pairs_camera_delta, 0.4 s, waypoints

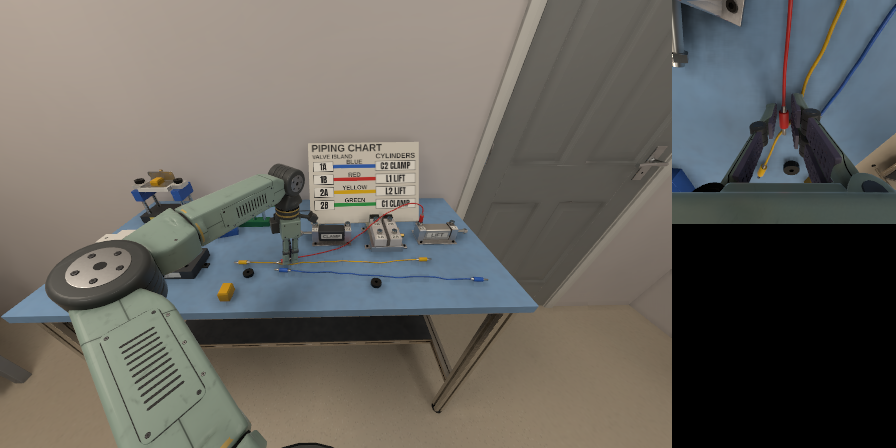R -143 97 686, -8 84 54, 38 52 -76, 18. Base. Camera 489, 0 -83 -56

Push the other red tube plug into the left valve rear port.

position x=+0 y=+2 z=+1 rotation rx=-0.1 ry=+0.2 rz=-0.2 grip=-18 | base forward=+0 left=+0 turn_left=+0.0
